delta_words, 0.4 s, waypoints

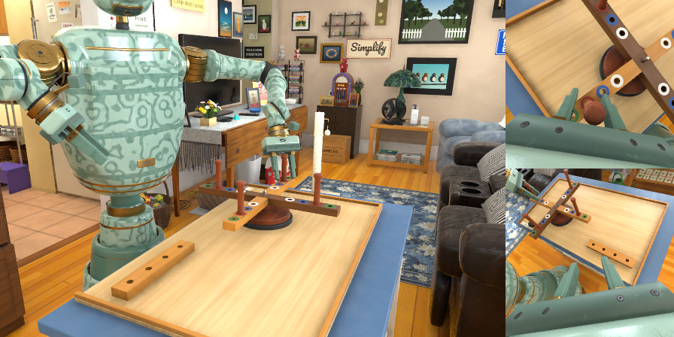R -313 197 795, 65 74 17, 26 0 -97, 42. L 103 350 1166, 13 88 -45, -96 0 -29, 42. Base. Camera 1230, 0 27 96, 100 -1 0

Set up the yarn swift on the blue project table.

R right 0 L up 30 B500500500
